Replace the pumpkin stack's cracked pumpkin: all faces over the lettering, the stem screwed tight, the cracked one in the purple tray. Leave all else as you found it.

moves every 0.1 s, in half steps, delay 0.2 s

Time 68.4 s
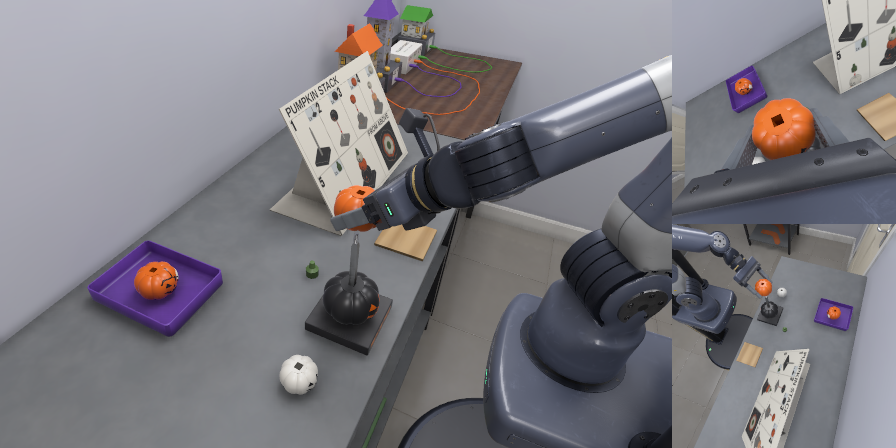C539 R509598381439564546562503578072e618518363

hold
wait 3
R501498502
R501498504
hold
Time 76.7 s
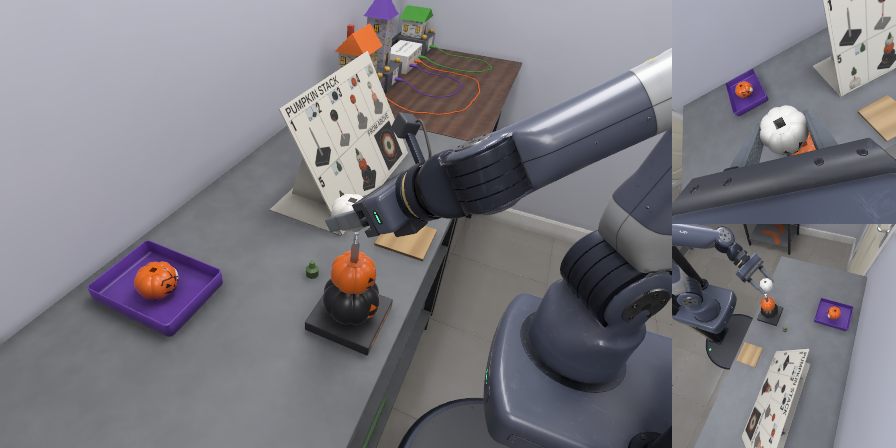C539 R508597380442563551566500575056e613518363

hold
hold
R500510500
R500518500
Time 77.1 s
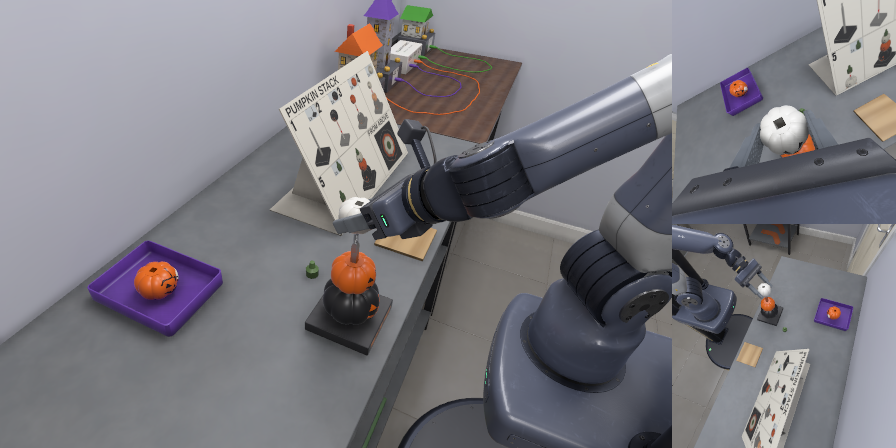C539 R509600382442563551566500575056e614518363

R500522500
R500518500
R500512500
hold
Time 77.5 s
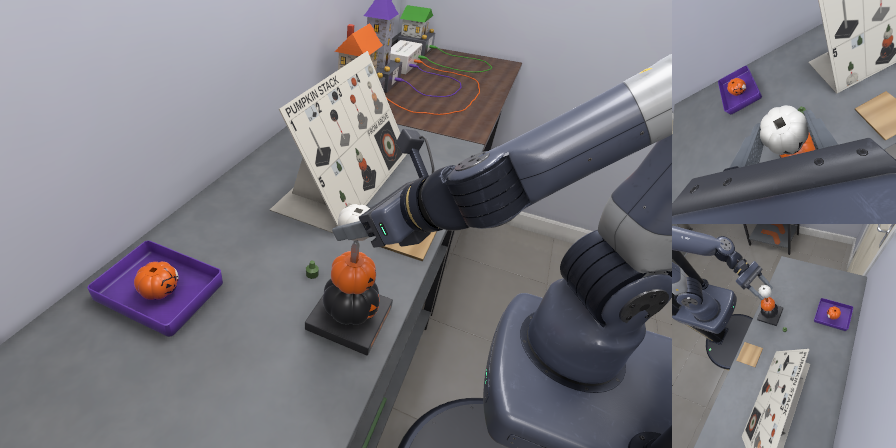C539 R509604382442563551566500575056e612518363

hold
hold
R501520502
R501542502
R500550500
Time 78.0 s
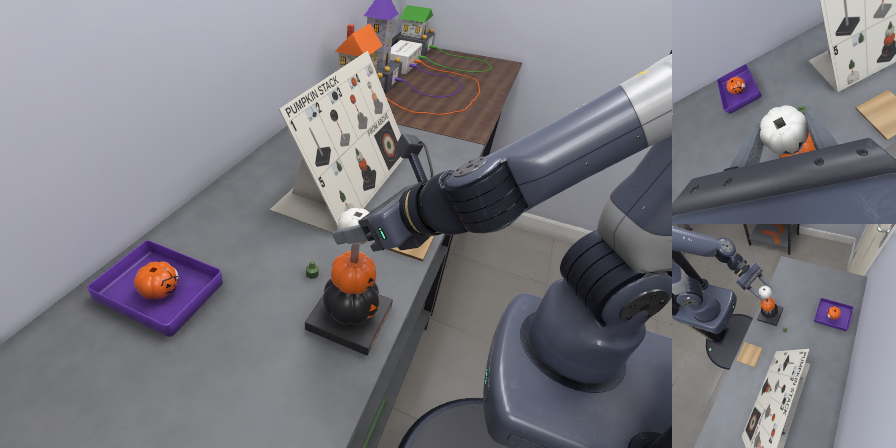C539 R509605381442563551566500575056e610518362

R500546500
R500534500
R502522501
R502510501
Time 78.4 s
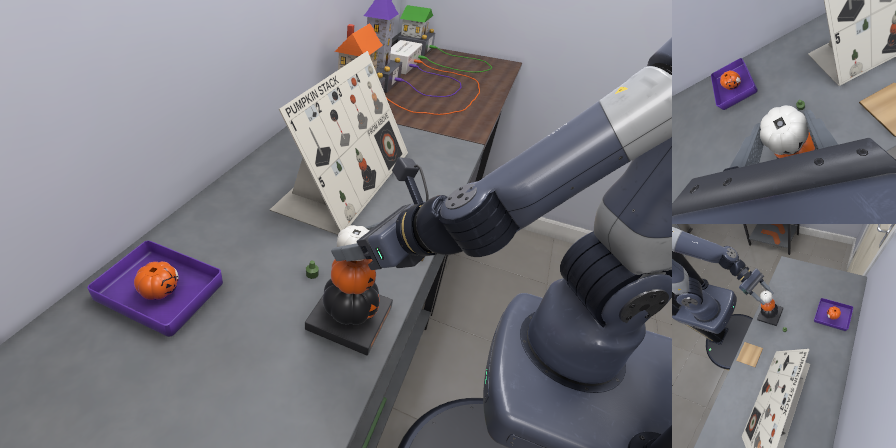C539 R509615382442563551566500575056e602517361

hold
hold
R499504502500500500518
hold
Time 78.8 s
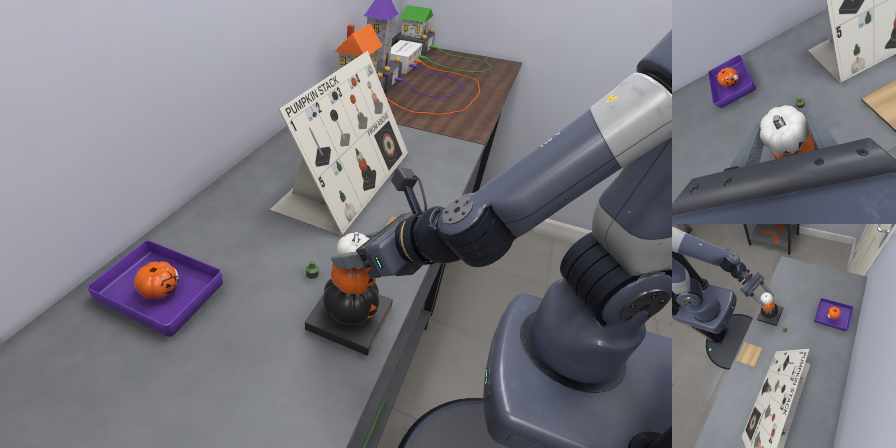C539 R509617381441563551566500575056e599517360

hold
R502498501
R502498501
hold
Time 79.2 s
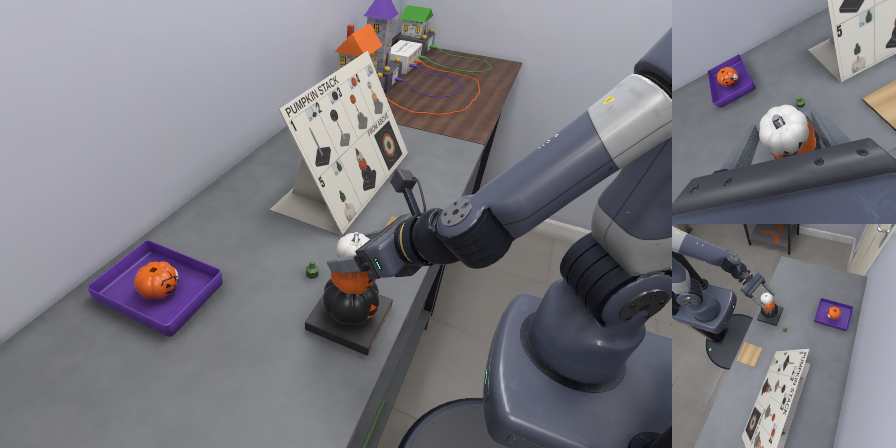C539 R509618382441563552566500575074e598517360

hold
R516474486
R532452476499500498500
R520456489489500487500
R493474510479502477500
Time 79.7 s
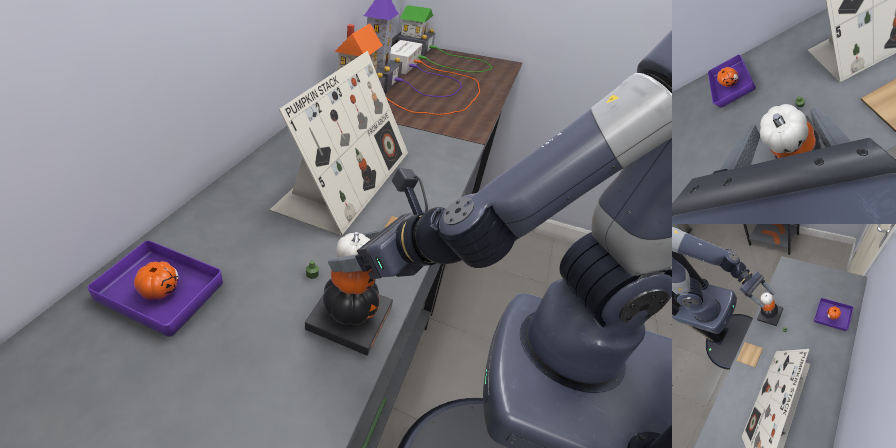C539 R510616380442563552566500575074e602517361

R469492527476502474500
R460508538477502473472
R456520546476502474500
R457526548474502474500
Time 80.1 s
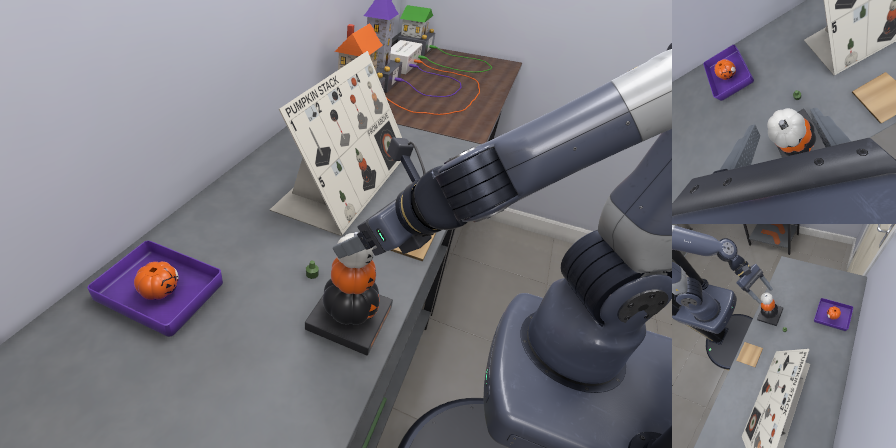C539 R510610381452576543567500574074e608517362

R462536552474500474500
R466546553476500474500
R473558551479502473500
R476570547477502473500
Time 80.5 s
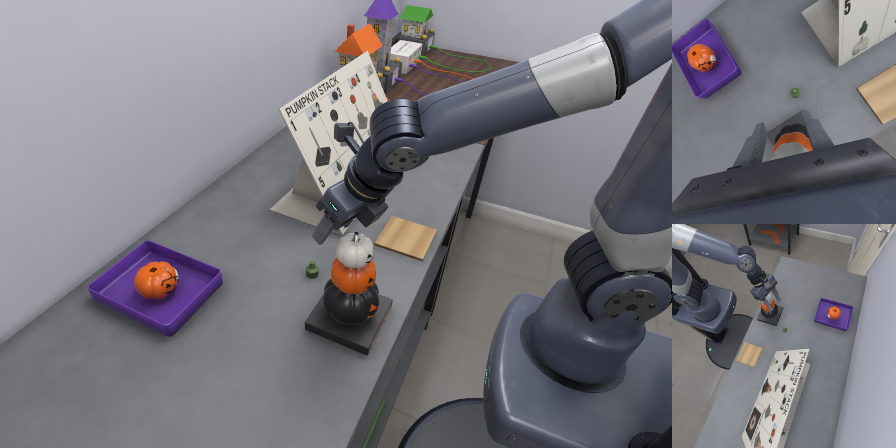C539 R501616391469591527568501573046e590518363

R482582543476502474500
R487586538479502477500
R490576528485502481500
R494560521487502486500
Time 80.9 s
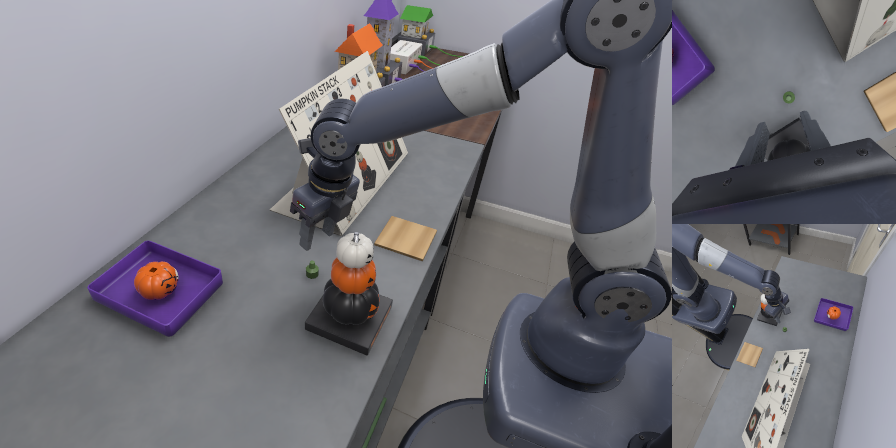C539 R496631402489599510569501572046e568525373

R499532512
R501508504498500499500
R502498501500500500500
hold
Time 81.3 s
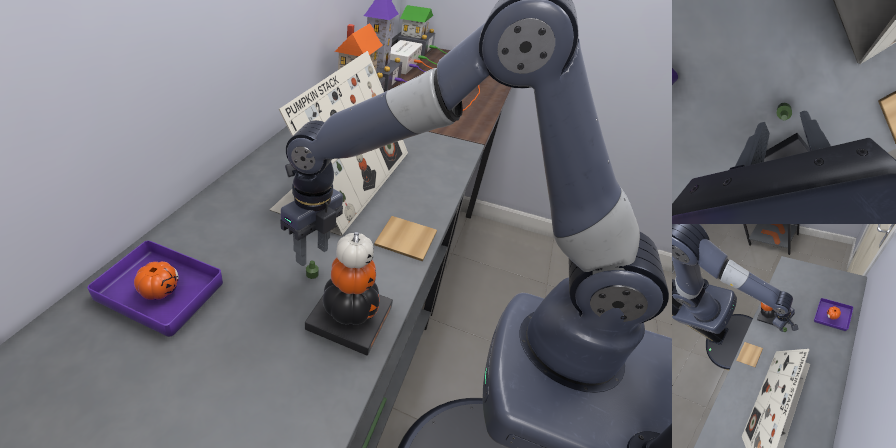C539 R494644407500600500570500571046e556533381

R502504499
R502524499
R502544499
R502548501
